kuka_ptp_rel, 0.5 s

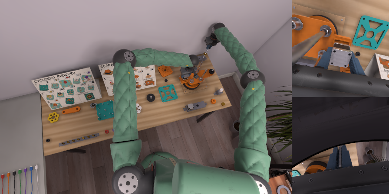R joints 88 16 -117 34 112 -73 -4, 1087 -270 174, 0 -1 -100, 33 -94 0, 9. L joints 99 12 -121 87 -80 61 90, 804 -76 173, 0 0 -100, -34 94 0, 42. Torso joints 790. Base. Camera 170 178 1329, 35 3 -94, 8 -100 0

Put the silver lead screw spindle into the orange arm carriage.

R: GRIP(0.1)
L: PTP_REL {A1 -0.72, A2 -0.22, A3 -0.26, A4 -0.48, A5 -0.46, A6 -0.45, A7 0.00}
L: GRIP(31.6)
